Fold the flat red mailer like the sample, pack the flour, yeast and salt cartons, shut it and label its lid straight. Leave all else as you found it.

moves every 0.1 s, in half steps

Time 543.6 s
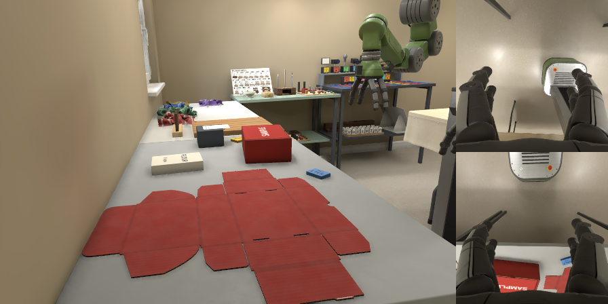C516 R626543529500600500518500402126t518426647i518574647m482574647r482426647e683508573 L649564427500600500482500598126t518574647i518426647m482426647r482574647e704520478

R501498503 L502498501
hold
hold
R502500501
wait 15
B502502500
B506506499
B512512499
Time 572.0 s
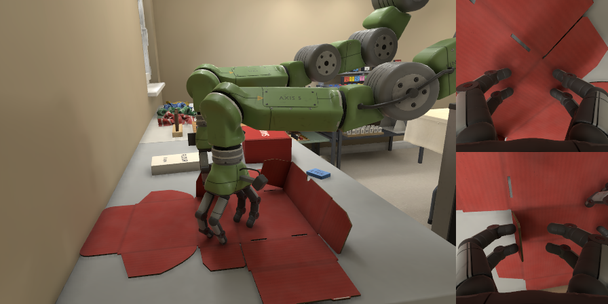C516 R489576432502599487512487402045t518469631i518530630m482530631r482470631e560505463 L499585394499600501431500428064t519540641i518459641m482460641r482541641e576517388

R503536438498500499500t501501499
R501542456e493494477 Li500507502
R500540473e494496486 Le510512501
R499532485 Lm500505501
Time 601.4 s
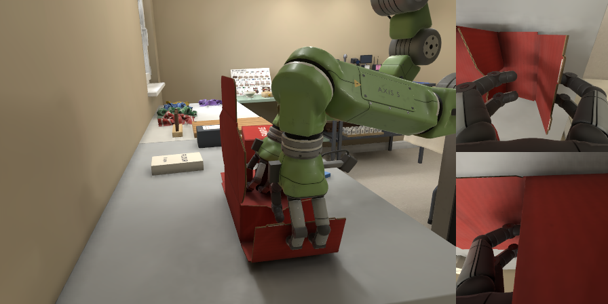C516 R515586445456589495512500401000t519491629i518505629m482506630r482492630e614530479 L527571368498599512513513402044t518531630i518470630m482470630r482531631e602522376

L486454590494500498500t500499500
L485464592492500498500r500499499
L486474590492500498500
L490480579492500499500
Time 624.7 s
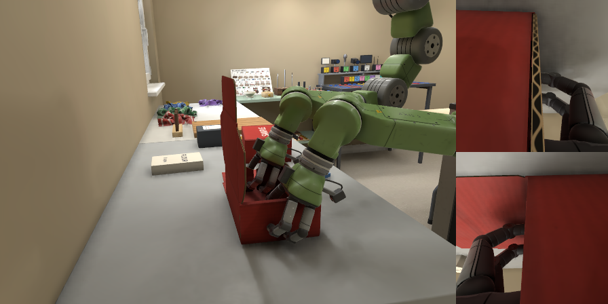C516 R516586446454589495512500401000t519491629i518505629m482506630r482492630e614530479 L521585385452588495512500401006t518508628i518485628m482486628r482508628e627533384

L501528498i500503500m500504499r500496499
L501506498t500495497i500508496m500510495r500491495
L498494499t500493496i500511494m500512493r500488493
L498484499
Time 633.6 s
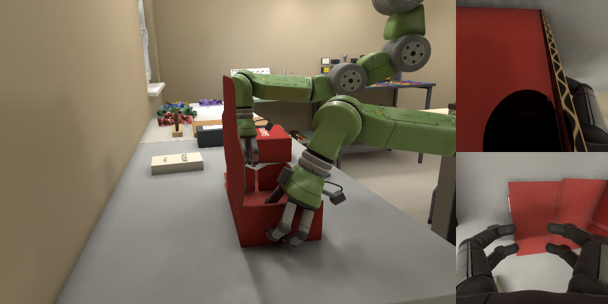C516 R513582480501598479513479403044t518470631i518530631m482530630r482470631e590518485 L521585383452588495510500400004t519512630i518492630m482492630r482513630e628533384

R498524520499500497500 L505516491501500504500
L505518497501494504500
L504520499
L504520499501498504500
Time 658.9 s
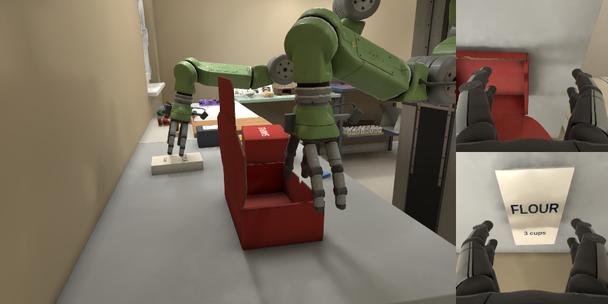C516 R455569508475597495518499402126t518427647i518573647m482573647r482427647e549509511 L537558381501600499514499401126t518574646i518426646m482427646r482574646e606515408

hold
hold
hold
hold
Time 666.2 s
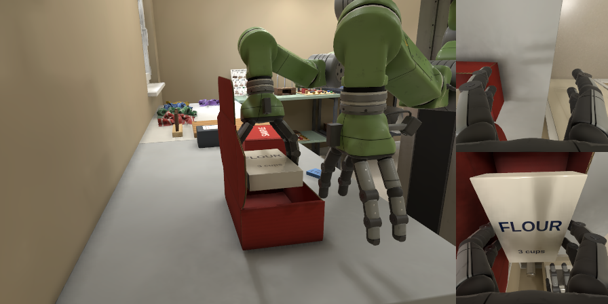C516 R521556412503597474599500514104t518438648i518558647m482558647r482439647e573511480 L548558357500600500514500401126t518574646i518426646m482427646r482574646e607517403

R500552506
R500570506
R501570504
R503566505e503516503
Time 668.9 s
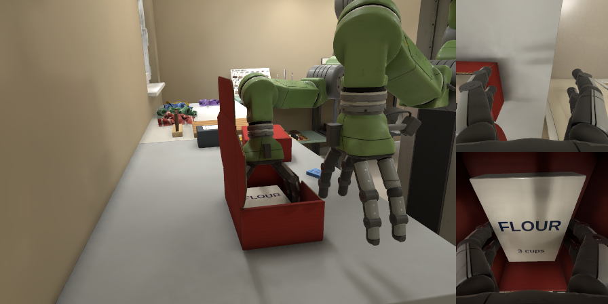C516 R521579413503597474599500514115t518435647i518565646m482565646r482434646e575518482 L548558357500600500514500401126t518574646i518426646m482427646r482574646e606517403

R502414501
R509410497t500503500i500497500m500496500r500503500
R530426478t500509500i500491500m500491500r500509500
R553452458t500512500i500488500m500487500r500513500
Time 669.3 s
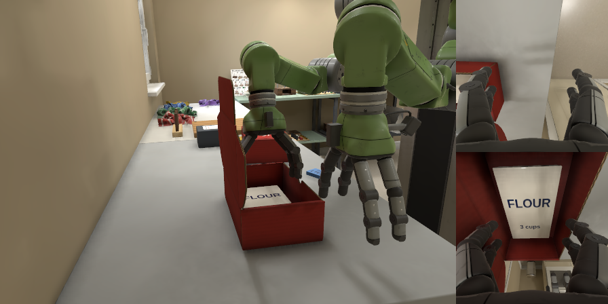C516 R523562411503596474599501514108t518438647i518562646m482562646r482437646e575513481 L548558357500600500514500401126t518574646i518426646m482427646r482574646e606517403

R570476445t500510500i500488500m500487500r500512500
R576490440t500506500i500487500m500487500r500513500
R569498448t500504500i500489500m500494500r500511500
R555498459t500505500i500494500m500494500r500506500
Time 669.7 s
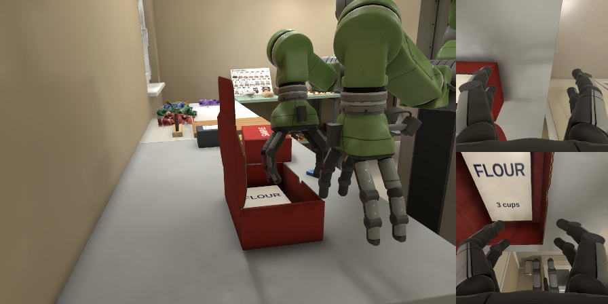C516 R537559399503597475599501514082t518448647i518547646m482547646r482453646e580513476 L548558357500600500514500401126t518574646i518426646m482427646r482574646e606517403

R530498478t500507500i500496500m500496500r500504500
Rt500499500m500497500
Rt500501500i500491500m500491500r500509500
R501498503i500499500m500499500r500501500
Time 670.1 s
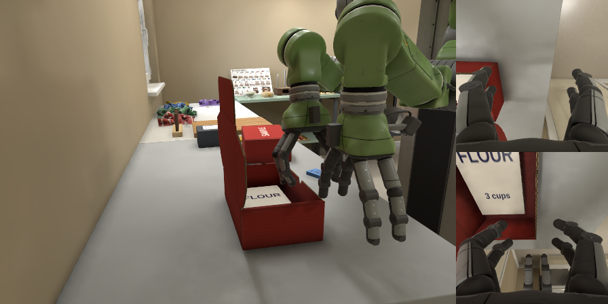C516 R541559395503597474599500514075t518451647i518542646m482543646r482457646e581513474 L548558357500600500514500401126t518574646i518426646m482427646r482574646e606517403

Rt500506500i500501500 L501496503
R502488501e498486499 L501488503e500488500
R501472503e498470499 L503472503e500472500
R501460503e498458499 L501460503e500462500
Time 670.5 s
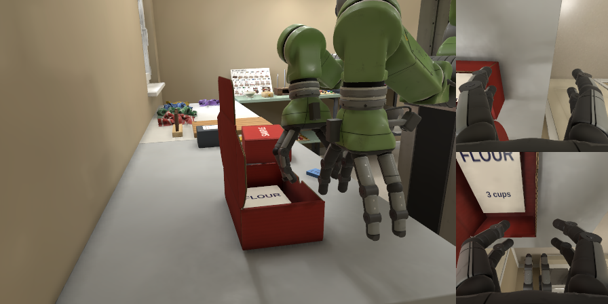C516 R541556395503597474599500514070t518457647i518543646m482542646r482457646e581510474 L548555357500600500514500401126t518574646i518426646m482427646r482574646e607514403

R503464505e498462499 L501462503e500464500
R501474503e498472499 L501472503e498474499
R501488503
hold
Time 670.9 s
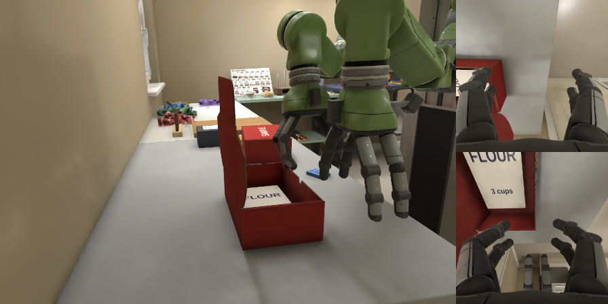C516 R541550395503597474599500514070t518457647i518543646m482543646r482457646e581504474 L548549358500600500514500401126t518574646i518426646m482427646r482574646e607509403

hold
hold
hold
R494498532501506498500
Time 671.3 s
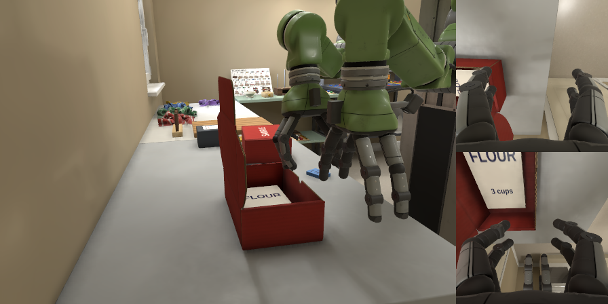C516 R541550396503597474599500514070t518457647i518543646m482543646r482457646e581504475 L548550357500600500514500401126t518574646i518426646m482427646r482574646e606509403

R486498565503510499500
R478500589503514499500
R474498601504516499500
R472498609505516497500
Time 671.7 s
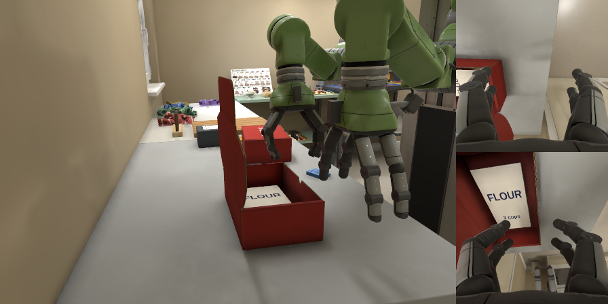C516 R536550415502597476600499503070t518457647i518543646m482543646r482457646e584507485 L548550358500600500514500401126t518574646i518426646m482427646r482574646e606509403

R472498609505516497500
R472500607505516497500
R470500606506516500500
R470500608506516500500
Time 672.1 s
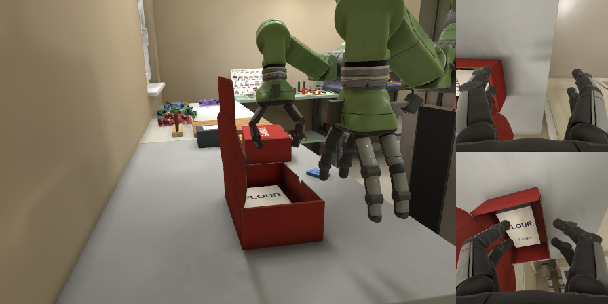C516 R530550437500598478600498491070t518457647i518543646m482543646r482457646e587509496 L548550358500600500514500401126t518574646i518426646m482427646r482574646e606509403

R472500609505516497500
R472498609505518497500
R472498609506518500500e513488531 Le500502500
R472500609506516500500
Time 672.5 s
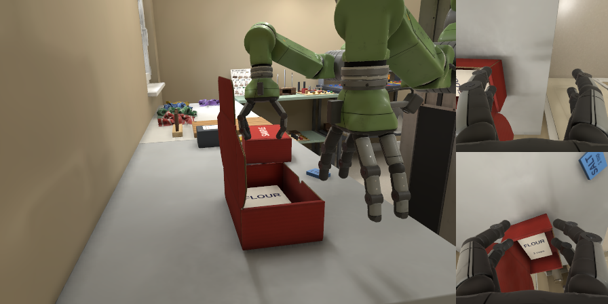C516 R524550459499598481598497479070t518457647i518543646m482543646r482457646e591508504 L548549358500600500514500401126t518574646i518426646m482427646r482574646e606509403

R472500609505516497500
R472500609505516497500
R472500609507518498500e497502516
R476502608506518500500
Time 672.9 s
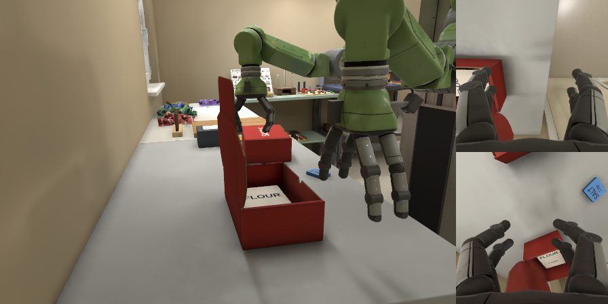C516 R518551482499599484594496467070t518457647i518543646m482543646r482457646e592507508 L548550358500600500514500401126t518574646i518426646m482427646r482574646e606509403

R480502609506516500500
R486502611507516498500
R490506612507518498500
R492508611505518497500
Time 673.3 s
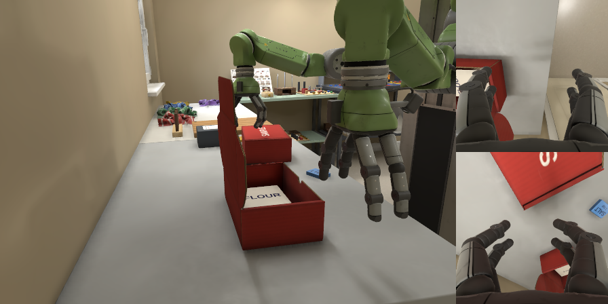C516 R515552505498599487589496455070t518457647i518543646m482543646r482457646e592507511 L548550358500600500514500401126t518574646i518426646m482427646r482574646e606509403

R496508610504516499500
R498508611506516500500
R498508611507516498500
R498506611507518498500
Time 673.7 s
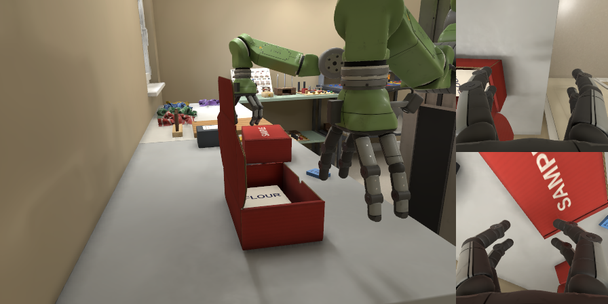C516 R515553528498600490583496445070t518457647i518543646m482543646r482457646e590506515 L548550358500600500514500401126t518574646i518426646m482427646r482574646e606509403

R498506611506518500500
R498508611506516500500
R498508611505516497500
R498508611505516497500
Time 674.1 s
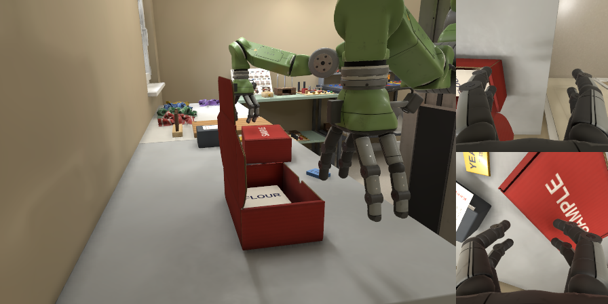C516 R514555551499600493576497435070t518457647i518543646m482543646r482457646e585506521 L548549358500600500514500401126t518574646i518426646m482427646r482574646e606509403

R499508609507516498500
R499508609506518500500
R499506609506518500500e468490547
R499506609506516500500e467484550
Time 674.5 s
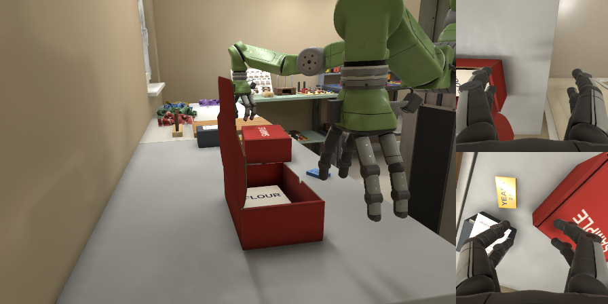C516 R514557574499600497567498426070t518457647i518543646m482543646r482457646e578505531 L548549358500600500514500401126t518574646i518426646m482427646r482574646e606509403

R498510606506516500500
R499530594506514500500
R499548577504512499500
R499562544504508499500
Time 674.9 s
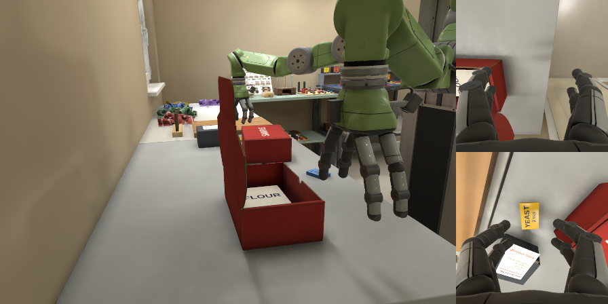C516 R514565593500600499560499420070t518457647i518543646m482543646r482457646e572503541 L548549358500600500514500401126t518574646i518426646m482427646r482574646e606509403

R500562515
R501542498
hold
hold
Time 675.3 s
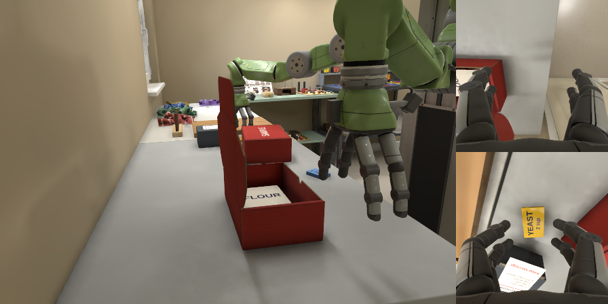C516 R514572593500600500560500420070t518457647i518543646m482543646r482457646e572507542 L548549358500600500514499401126t518574646i518426646m482427646r482574646e606509403

hold
hold
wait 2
R503498497
R503498497
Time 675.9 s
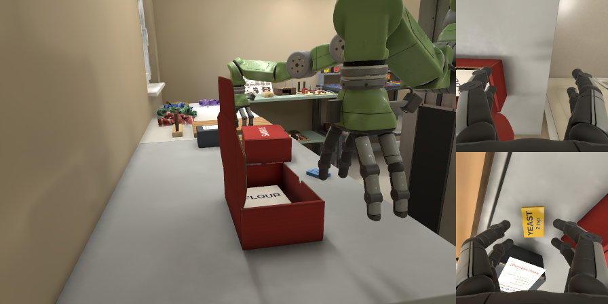C516 R514572593500600500560500420070t518457647i518543646m482543646r482457646e572507542 L548549358500600500514499401126t518574646i518426646m482427646r482574646e606509403

hold
hold
R501518496499498502500
R502538494497496501500
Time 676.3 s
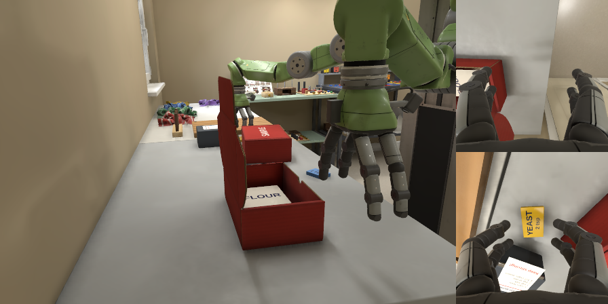C516 R514573593500600500560500420070t518457647i518543646m482543646r482457646e572508542 L548549358500600500514500401126t518574646i518426646m482427646r482574646e606509403

R504546495
R503540499t500503500i500497500m500497500r500503500
R503536499t500508500i500491500m500491500r500509500
R503526499502500501500t500512500i500488500m500488500r500512500
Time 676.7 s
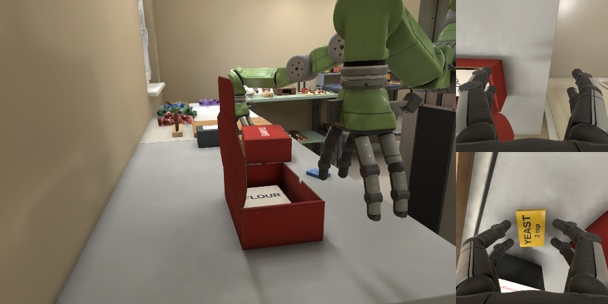C516 R514583592500600499561499421064t518460647i518540646m482540646r482460646e572510542 L548549358500600500514499401126t518574646i518426646m482427646r482574646e606509403

R503514499t500512500i500488500m500488500r500512500
Rt500501500i500498500m500498500r500502500
Rt500504499i500493499m500493499r500507499
Rt500508498i500488498m500489498r500511498
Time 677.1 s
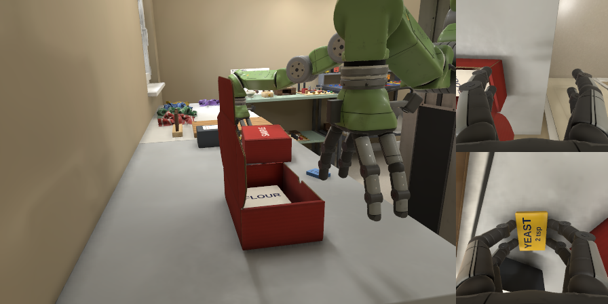C516 R514585592500600500561500421047t518468647i518531646m482531646r482468646e572511542 L548549358500600500514500401126t518574646i518426646m482427646r482574646e606509403

Rt500510498i500486497m500486497r500514497
hold
hold
R503468499
R503434499
